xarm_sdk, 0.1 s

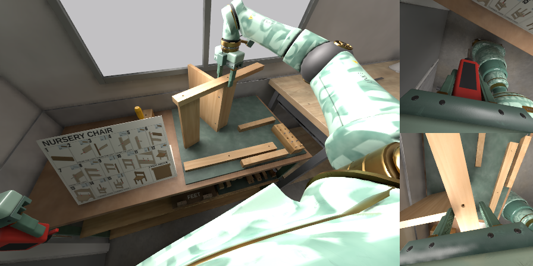R 560 -375 329, 0 0 -100, -99 -17 0, 58. L 317 323 237, -29 0 -96, -1 -100 0, 42. Base. Head -27 50. Camera 124 -34 628, 57 -29 -77, -45 -89 0
right.set_servo_cartesian([560.1, -375.5, 329.1, -179.9, -0.1, -80.3])
right.set_gripper_position(445)
left.set_servo_cartesian([317.1, 323.2, 237.3, 179.8, 16.7, -0.4])
left.set_gripper_position(323)
base.move(0.0, 0.0, 0.0)
head.move(-26.8, 50.4)

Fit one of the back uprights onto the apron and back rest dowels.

right.set_servo_cartesian([560.6, -375.5, 341.5, -179.9, -0.1, -80.3])
left.set_servo_cartesian([317.4, 322.7, 238.0, 179.9, 16.8, -0.4])
left.set_gripper_position(246)
base.move(0.0, -0.1, 0.0)
